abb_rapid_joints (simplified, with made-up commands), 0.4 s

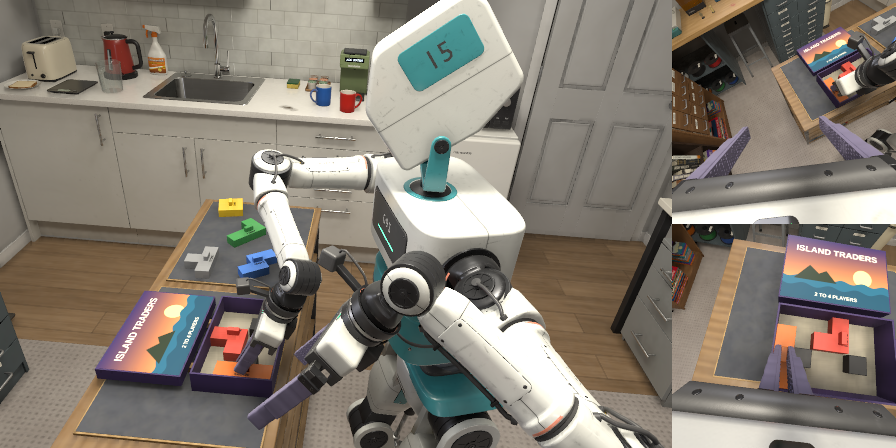R joints 97 -2 -103 98 -108 88 118, 441 52 75, 43 -12 -90, -27 -96 0, 11. L joints 58 93 -19 131 -74 83 8, 386 313 301, 54 -24 -81, -55 -83 -13, 128. Torso joints 378. Base. Camera 441 796 854, -20 -83 -51, -98 20 5
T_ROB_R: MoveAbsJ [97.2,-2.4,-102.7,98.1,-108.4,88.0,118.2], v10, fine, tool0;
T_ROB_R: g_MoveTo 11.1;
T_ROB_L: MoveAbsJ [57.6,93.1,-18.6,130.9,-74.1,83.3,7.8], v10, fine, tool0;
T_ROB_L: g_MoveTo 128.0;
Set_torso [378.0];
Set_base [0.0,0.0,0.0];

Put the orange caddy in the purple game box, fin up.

T_ROB_R: MoveAbsJ [96.4,-2.7,-103.5,97.9,-109.3,87.4,118.6], v30, fine, tool0;
T_ROB_R: g_MoveTo 0.0;
